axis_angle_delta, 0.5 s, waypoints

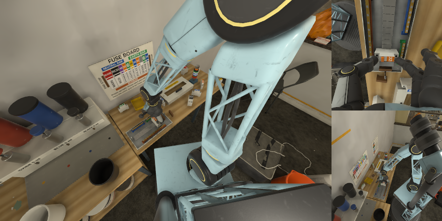R 396 212 88, 2 1 -100, 84 54 3, 47, tips 0 -36 175, 30 98 175, 0 34 178, -30 98 174. Camera 10 194 757, 55 -8 -83, -15 -99 0

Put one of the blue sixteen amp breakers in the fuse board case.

position: 9.0 -14.7 2.6; rotation: 0.00 0.01 1.00 13.3; gripper: 6.6; thumb: 0.0 -1.0 0.0; index: 0.0 2.6 -1.8; middle: 0.0 1.0 0.0; ring: 0.0 2.6 -1.7
